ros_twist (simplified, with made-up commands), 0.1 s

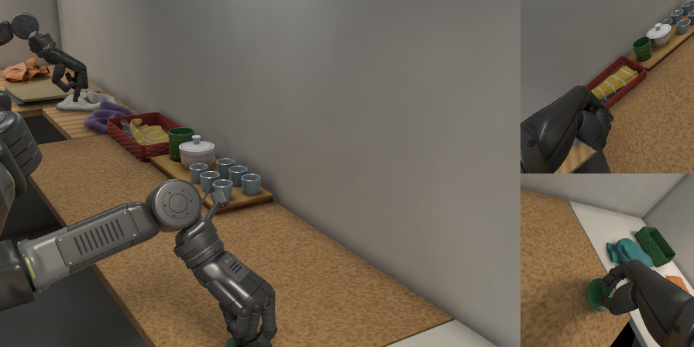R 181 -664 43, 2 0 -100, 32 -95 0, 8, tips 15 34 124, 24 58 125, 6 56 125, -10 41 57, -21 41 52. L 538 354 154, -4 -9 -99, -90 44 0, 0, tips 21 -44 81, 17 -48 125, 6 -43 74, -10 -40 66, -22 -39 60. Base. Camera -392 -1237 602, 68 65 -35, 69 -72 0

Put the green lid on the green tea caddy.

right_twist: {linear: {x: 0.042, y: 0.069, z: 0.125}, angular: {x: 0.00, y: -0.01, z: 0.04}}
right_gripper: {position: 0.000}
right_thumb: {thumb_x: 0.000, thumb_y: 0.000, thumb_z: 0.000}
right_index: {index_x: 0.000, index_y: 0.000, index_z: 0.000}
right_middle: {middle_x: 0.000, middle_y: 0.000, middle_z: 0.000}
right_ring: {ring_x: -0.009, ring_y: 0.012, ring_z: -0.010}
right_little: {little_x: -0.004, little_y: 0.010, little_z: -0.010}
left_twist: {linear: {x: -0.003, y: 0.000, z: 0.002}, angular: {x: 0.00, y: 0.00, z: 0.00}}
left_gripper: {position: 0.000}
left_thumb: {thumb_x: 0.000, thumb_y: 0.000, thumb_z: 0.000}
left_index: {index_x: 0.000, index_y: 0.000, index_z: 0.000}
left_middle: {middle_x: 0.000, middle_y: 0.000, middle_z: 0.000}
left_ring: {ring_x: 0.000, ring_y: 0.000, ring_z: 0.000}
left_little: {little_x: 0.000, little_y: 0.000, little_z: 0.000}
cmd_vel: {linear: {x: 0.000, y: 0.000}, angular: {z: 0.00}}
